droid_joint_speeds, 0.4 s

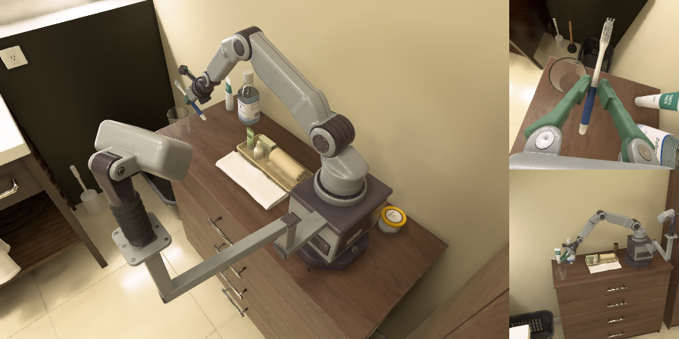R joints -3 62 79 10 -6 -10, 653 31 146, 71 2 -70, 5 -100 2, 11. Camera -271 493 832, 53 -44 -73, -64 -77 0

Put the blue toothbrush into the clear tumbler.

[-0.12, 0.02, 0.15, -0.03, -0.90, 0.12, 0.91]
